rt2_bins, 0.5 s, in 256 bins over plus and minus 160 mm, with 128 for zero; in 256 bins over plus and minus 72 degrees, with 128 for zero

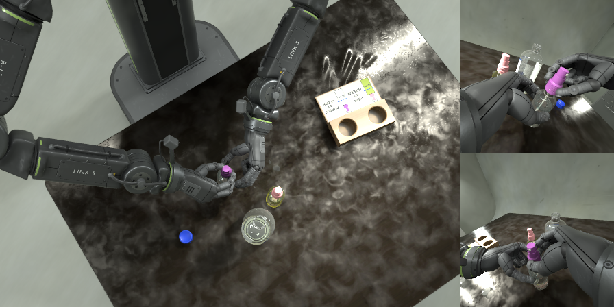R 449 -109 134, -10 75 -66, 99 16 3, 18, tips 13 24 104, 20 54 105, 5 55 105, -8 36 47, -18 35 43. L 450 -99 85, 2 -91 -42, -100 -2 0, 32, tips 12 -16 105, 20 -60 106, 5 -61 105, -9 -36 47, -18 -35 43. Base. Camera 662 -230 1287, -20 13 -97, 54 84 0

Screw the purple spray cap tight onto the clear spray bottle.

0 128 128 124 128 128 128 245 128 128 128 128 128 128 128 128 128 128 128 128 128 128 128 128 128 128 128 128 128 202 128 128 128 128 128 128 128 128 128 128 128 128 128 128 128 128 128 128
